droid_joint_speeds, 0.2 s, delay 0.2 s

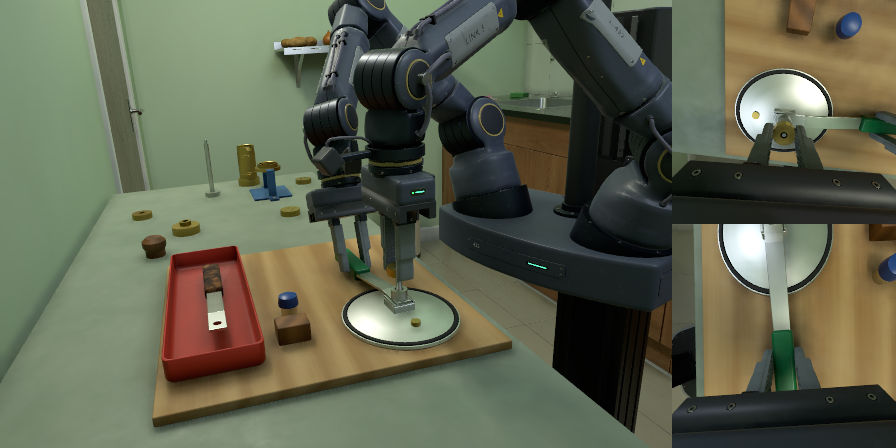R joints 2 40 20 100 -24 39 -45, 487 -50 29, 8 33 -94, 97 -25 0, 25. L joints -50 56 -60 81 28 67 158, 529 106 85, 0 0 -100, -25 -97 0, 26. Torso joints 478. Base. Camera 908 566 332, -51 -80 -30, -83 55 -6

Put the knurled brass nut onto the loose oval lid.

[0.00, 0.00, 0.00, 0.00, 0.00, 0.00, 0.00, 1.00, 0.03, 0.03, 0.03, 0.03, 0.02, -0.07, -0.02, 1.00, 0.000, 0.000, 0.000, 0.00]
